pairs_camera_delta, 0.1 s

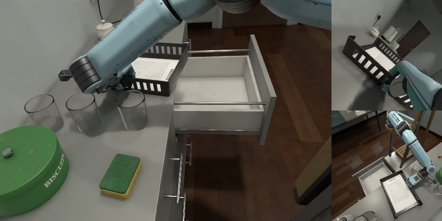R -150 -87 807, 18 48 86, 11 -88 47, 0, tips 15 37 124, 21 52 126, 4 51 125, -13 49 122, -28 51 109. Camera 1299, -10 -75 -66

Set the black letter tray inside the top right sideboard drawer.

position x=+0 y=-1 z=-1 rotation rx=+0.2 ry=+0.0 rz=-0.1 grip=+1 thumb thumb_x=+3 thumb_y=+22 thumb_z=-9 index index_x=-2 index_y=-14 index_z=-6 middle middle_x=+0 middle_y=-5 middle_z=-3 ring ring_x=+1 ring_y=-4 ring_z=-2 little little_x=+0 little_y=-2 little_z=+0
